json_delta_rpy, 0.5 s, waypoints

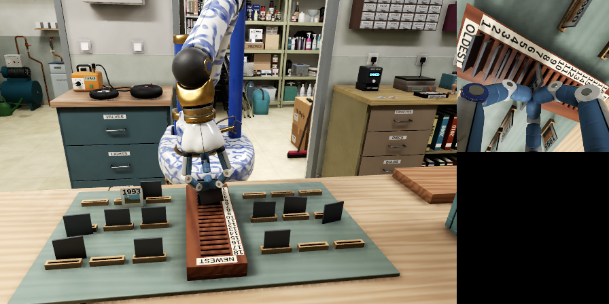R 480 2 92, 7 12 -99, 100 -3 7, 1, tips 0 -10 132, 6 5 132, -6 5 132. Base. Camera 1072 -52 414, -92 15 -37, 15 99 2

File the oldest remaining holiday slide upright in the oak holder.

{"arm": {"position": {"x": -0.4, "y": -3.5, "z": -9.1}, "rotation": {"roll": -2.8, "pitch": 0.9, "yaw": 0.6}, "grip": 0.00, "thumb": {"thumb_x": 0.0, "thumb_y": 6.8, "thumb_z": -4.2}, "index": {"index_x": -7.5, "index_y": -5.5, "index_z": -5.6}, "middle": {"middle_x": 7.9, "middle_y": -6.0, "middle_z": -7.0}}}
